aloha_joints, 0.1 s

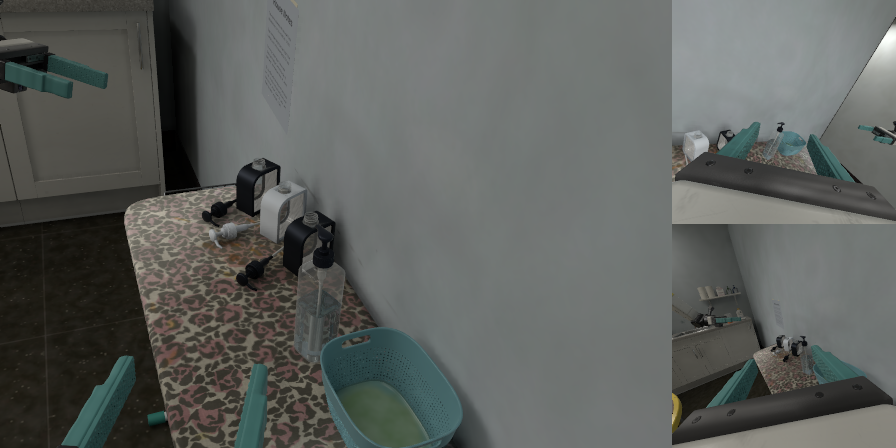R joints 39 32 2 101 68 86 40, 604 -250 1104, 41 90 -16, 91 -41 3, 91. L joints 54 23 2 115 83 79 45, 566 366 1112, 79 -60 -13, -58 -80 18, 80. Camera 553 -577 1467, 37 75 -55, 92 -38 9
[0.937, 0.409, 0.034, 2.010, 1.441, 1.372, 0.791, 0.73, 0.676, 0.557, 0.030, 1.761, 1.195, 1.498, 0.703, 0.83]

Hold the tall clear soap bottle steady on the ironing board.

[0.871, 0.354, 0.035, 2.007, 1.393, 1.232, 0.560, 0.73, 0.563, 0.503, -0.015, 1.739, 1.055, 1.370, 0.857, 0.78]
